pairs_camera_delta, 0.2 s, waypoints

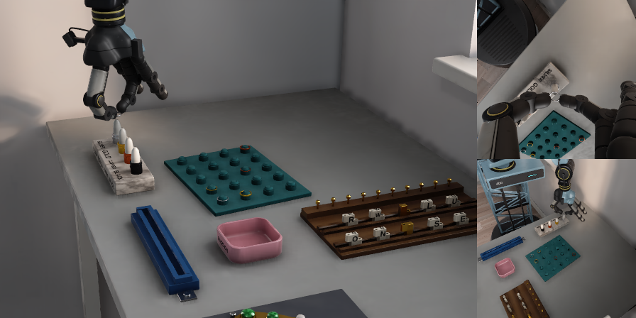R -232 -88 1523, 2 90 43, 45 -39 80, 13, tips 0 -22 158, 30 118 163, 0 15 160, -30 115 165. Base. Camera 1390, 0 -92 -40

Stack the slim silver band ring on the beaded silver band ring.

position x=+0 y=+7 z=+3 grip=-3 thumb thumb_x=+0 thumb_y=+2 thumb_z=-1 index index_x=+0 index_y=+0 index_z=+0 middle middle_x=+0 middle_y=-2 middle_z=-1 ring ring_x=+0 ring_y=+5 ring_z=-5
